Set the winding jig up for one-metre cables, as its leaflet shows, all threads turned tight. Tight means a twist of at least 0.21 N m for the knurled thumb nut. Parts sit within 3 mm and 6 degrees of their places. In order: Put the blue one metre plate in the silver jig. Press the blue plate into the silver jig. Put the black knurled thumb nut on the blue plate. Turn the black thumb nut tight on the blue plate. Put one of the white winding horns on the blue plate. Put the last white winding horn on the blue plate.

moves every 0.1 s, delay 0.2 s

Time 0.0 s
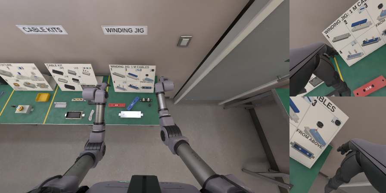C569 R537697353500600500502500600096t515488623i526605624m505606625r484606622l460602603e535638249 L423684332500600500498500400096t515512623i526395624m505394625r484394622l460398603e433650229

hold
B500502503
B500509513
B500518526
B500527539
B500535550
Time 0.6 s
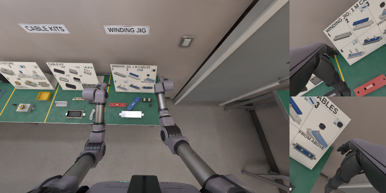C569 R537697350500600500497500600096t515488623i526605624m505606625r484606622l460602603e538639246 L424684324500600500503500400096t515512623i526395624m505394625r484394622l460398603e437650221

B500541560
B500547568
B499551574
B498553578
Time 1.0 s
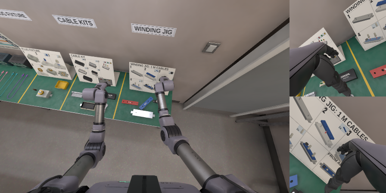C569 R524697355500600500496500600096t515488623i526605624m505606625r484606622l460602603e527639251 L411684327500600500504500400096t515512623i526395624m505394625r484394622l460398603e427650225

B498555581
B498555580
B498552576
B499547569
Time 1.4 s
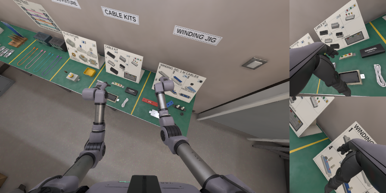C568 R521695358500600500497500600096t515488623i526605624m505606625r484606622l460602603e524637253 L408682330500600500503500400096t515512623i526395624m505394625r484394622l460398603e423648228

B499542562
B500537554
B500529543
B500520529
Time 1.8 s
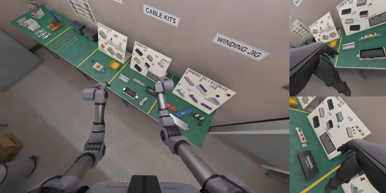C569 R527695353500600500498500600096t515488623i526605624m505606625r484606622l460602603e530637249 L414682327500600500502500400096t515512623i526395624m505394625r484394622l460398603e428648225

B500511516
hold
hold
hold
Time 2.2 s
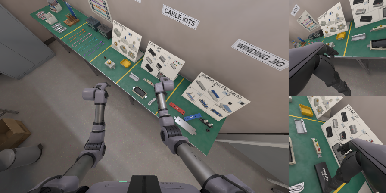C569 R534698352500600500502500600096t515488623i526605624m505606625r484606622l460602603e531640248 L419685331500600500498500400096t515512623i526395624m505394625r484394622l460398603e429651228

hold
hold
R513504490500499500500t500503501i500497501m500497500r500497500l500498501
R527509479500497500500t500506501i499494501m500493500r501494500l501495502
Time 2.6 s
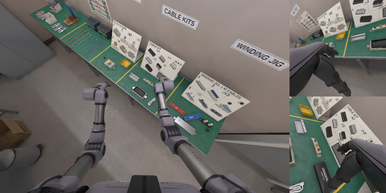C569 R534698352500600500502500600096t515488623i526605624m505606625r484606622l460602603e532640248 L420685331500600500498500400096t515512623i526395624m505394625r484394622l460398603e430651228

R540514467500496500500t500509501i499491501m500490500r501491500l501493503
R547516463500495500500t500510500i499490500m500490500r501490500l501494503
R552518459500494500500t500510500i499490500m500490500r501489500l501495503
R552517459499494500500t500511500i499490500m500489500r501489500l501493503
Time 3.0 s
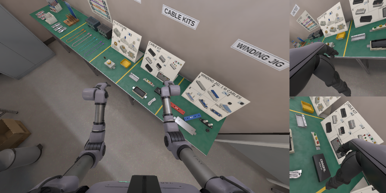C569 R546702343500600500498500600087t515496624i525597626m505598625r485598622l462596606e537645241 L420685331500600500498500400096t515512623i526395624m505394625r484394622l460398603e430651228

R553518457499494500500t500506500i499490500m500489500r501489500l502493502
R552517459500494500500t500506500i500496500m500495500r500495500l502492501
R553518458500494500500t500505500i500497500m500496500r500497500l501496500
R552517459500494500500t500511500i500496500r500499500l501497500
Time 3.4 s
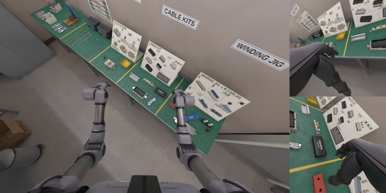C569 R568710325500600500489500599063t515507624i524584626m505585625r486584622l463588609e554652225 L420685331500600500498500400096t515512623i526395624m505394625r484394622l460398603e429651228

R553518458500494501500t499500500i500499500m500499500
R553517459500495501500t500503500i500498500m500498500
R553517459499495500500t500497500i500501500m500499500
R550518460499494500500m500500499
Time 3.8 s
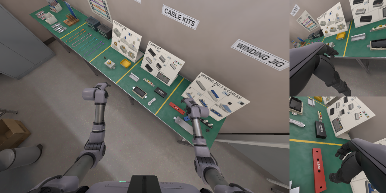C569 R593718305500600500479500598055t515512624i524582626m505582625r486583622l464583609e581650206 L420685331500600500498500400096t515512623i526395624m505394625r484394622l460398603e429651228

R546522463500495500500m500501500
R539526469500496500500
R522529482
R508527494
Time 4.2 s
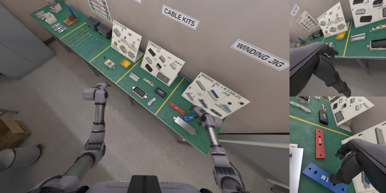C569 R612727290500600500472500596056t515511624i524582626m505583625r486583622l464583609e596643199 L420685331500600500498500400096t515512623i526395624m505394625r484394622l460398603e429651228

R499518500
hold
hold
hold
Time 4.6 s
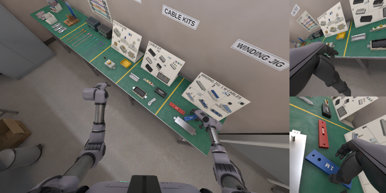C569 R614734289500600500472500596056t515511624i524582626m505583625r486583622l464583609e594644203 L420685331500600500498500400096t515512623i526395624m505394625r484394622l460398603e430651228

R500500500
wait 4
R500501499
R500502498
R500503497500501500500
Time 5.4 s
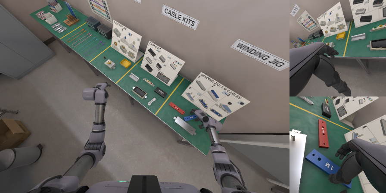C569 R614734289500600500472500596056t515511624i524582626m505583625r486583622l464583609e594644203 L420685331500600500498500400096t515512623i526395624m505394625r484394622l460398603e430651228

R500503497
R500504498
R500505500
R499505501
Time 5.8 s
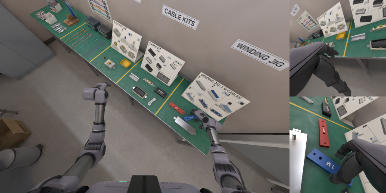C569 R614735287500600500473500596056t515511624i524582626m505583625r486583622l464583609e594644203 L420685331500600500498500400096t515512623i526395624m505394625r484394622l460398603e430651228

R499505500
R500506499
R500506500
R500505500
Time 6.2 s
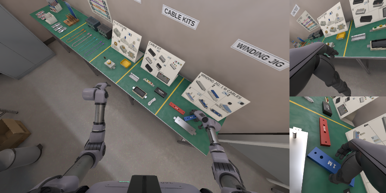C569 R614737288500600500473500596056t515511624i524582626m505583625r486583622l464583609e593645204 L420685331500600500498500400096t515512623i526395624m505394625r484394622l460398603e430651228

R500505500
R500506500
R500506500
R500505500
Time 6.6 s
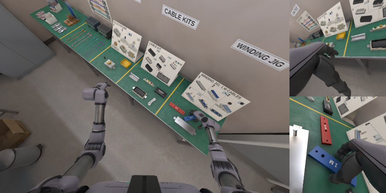C569 R614740287500600500473500596056t515511624i524582626m505583625r486583622l464583609e592645206 L420685331500600500498500400096t515512623i526395624m505394625r484394622l460398603e430651228

R500500499i500501500
hold
hold
R501500500
